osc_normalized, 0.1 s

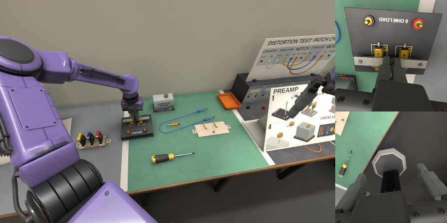R 477 -107 385, 0 0 -100, 0 -100 0, 94. L 420 472 69, 0 1 -100, -63 78 1, 8. Base. Head 36 46. Camera 116 48 623, 56 41 -72, 59 -81 0

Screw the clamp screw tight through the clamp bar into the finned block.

[0.000, 0.000, 0.000, 0.000, 0.000, 0.000, -1.00, 0.000, 0.004, 0.000, 0.000, -0.001, -0.228, 1.00, 0.000, 0.000, 0.000, 0.000, 0.000]
